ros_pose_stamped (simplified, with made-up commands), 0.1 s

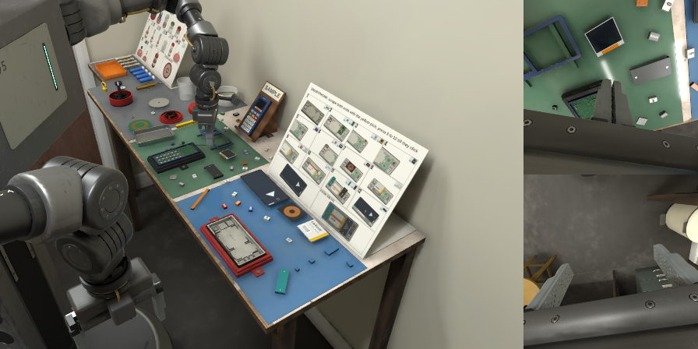R 400 -329 178, 0 0 -100, 73 68 0, 110. L 369 411 72, 0 -1 -100, 10 -100 1, 2. Base. Camera 666 -714 797, -10 80 -60, 99 12 0
right_pose: {position: {x: 0.4000, y: -0.3292, z: 0.1785}, orientation: {x: -0.397, y: -0.918, z: -0.001, w: 0.001}}
right_gripper: {position: 0.1100}
left_pose: {position: {x: 0.3690, y: 0.4112, z: 0.0717}, orientation: {x: 0.999, y: 0.048, z: 0.000, w: 0.003}}
left_gripper: {position: 0.0018}
base: {forward: 0.0000, left: 0.0000, turn_left: 0.000}

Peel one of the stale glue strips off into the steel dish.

right_pose: {position: {x: 0.3999, y: -0.3294, z: 0.1783}, orientation: {x: -0.397, y: -0.918, z: -0.001, w: 0.001}}
left_pose: {position: {x: 0.3357, y: 0.4624, z: 0.0715}, orientation: {x: 0.994, y: 0.109, z: -0.001, w: 0.001}}
left_gripper: {position: 0.0028}
